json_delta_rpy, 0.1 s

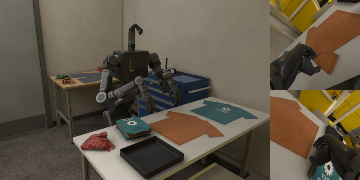R 428 -135 918, 0 0 -100, 100 0 0, 36, tips 15 22 124, 21 72 125, 4 73 125, -12 73 122, -28 75 109. L 370 174 909, 0 1 -100, -100 0 0, 36, tips 15 -21 125, 21 -72 125, 4 -72 125, -13 -73 122, -28 -75 109. Base. Camera 1470 -1019 1482, -78 56 -29, 58 81 2

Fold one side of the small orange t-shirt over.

{"right": {"position": {"x": 1.6, "y": 0.6, "z": -7.8}, "grip": 0.36, "thumb": {"thumb_x": 0.0, "thumb_y": 2.4, "thumb_z": -0.2}, "index": {"index_x": 0.0, "index_y": -1.1, "index_z": 0.0}}, "left": {"position": {"x": -3.2, "y": -0.8, "z": -6.4}, "rotation": {"roll": -0.1, "pitch": 0.0, "yaw": 0.3}, "grip": 0.36, "little": {"little_x": 0.9, "little_y": 0.8, "little_z": 0.0}}}
